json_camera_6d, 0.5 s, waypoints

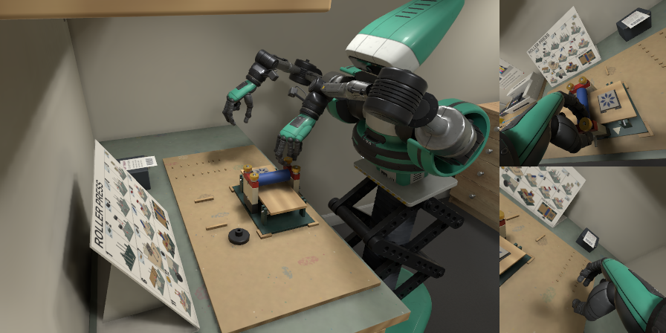R -36 -162 1206, -1 88 48, -94 16 -31, 32, tips 15 24 124, 24 71 125, 6 71 125, -10 41 66, -21 39 59. L 117 -23 1031, 0 88 47, 79 -29 54, 30, tips 15 -24 125, 24 -69 126, 7 -69 125, -10 -40 66, -21 -40 59. Base. Camera 1415, 1 -88 -47
{"right": {"position": [-0.036, -0.162, 1.206], "rotation": [0.351, 0.449, -0.822, -0.937, 0.163, -0.310], "gripper": 0.032, "thumb": [0.015, 0.024, 0.124], "index": [0.024, 0.071, 0.125], "middle": [0.006, 0.071, 0.125], "ring": [-0.010, 0.041, 0.066], "little": [-0.021, 0.039, 0.059]}, "left": {"position": [0.117, -0.023, 1.031], "rotation": [-0.614, -0.374, 0.695, 0.789, -0.288, 0.542], "gripper": 0.030, "thumb": [0.015, -0.024, 0.125], "index": [0.024, -0.069, 0.126], "middle": [0.007, -0.069, 0.125], "ring": [-0.010, -0.040, 0.066], "little": [-0.021, -0.040, 0.059]}, "base": [0.000, 0.000, 0.000]}

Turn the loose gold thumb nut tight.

{"right": {"position": [-0.036, -0.162, 1.206], "rotation": [0.350, 0.449, -0.822, -0.937, 0.163, -0.310], "gripper": 0.032, "thumb": [0.015, 0.023, 0.124], "index": [0.024, 0.071, 0.125], "middle": [0.006, 0.071, 0.125], "ring": [-0.010, 0.041, 0.066], "little": [-0.021, 0.039, 0.060]}, "left": {"position": [0.102, -0.011, 1.010], "rotation": [-0.612, -0.373, 0.697, 0.791, -0.288, 0.541], "gripper": 0.023, "thumb": [0.015, -0.024, 0.125], "index": [0.024, -0.069, 0.126], "middle": [0.007, -0.069, 0.125], "ring": [-0.010, -0.040, 0.066], "little": [-0.021, -0.040, 0.059]}, "base": [0.000, 0.000, 0.000]}
